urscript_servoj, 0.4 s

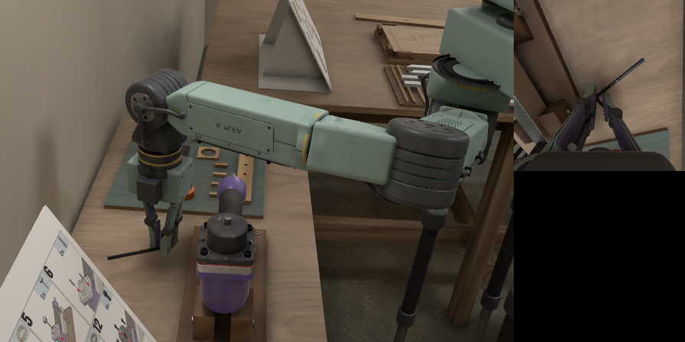R joints -49 107 90 99 73 87 78, 736 -17 50, 0 0 -100, 79 -62 0, 10. Torso joints 581. Camera 898 758 666, -32 -79 -52, -94 34 6
servoj([-0.8563, 1.8649, 1.5741, 1.7345, 1.2771, 1.5209, 1.3672])
rq_move(233)
set_torso([0.581])

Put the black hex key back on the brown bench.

servoj([-0.8593, 1.8569, 1.5834, 1.7472, 1.2911, 1.5068, 1.3638])
rq_move(255)
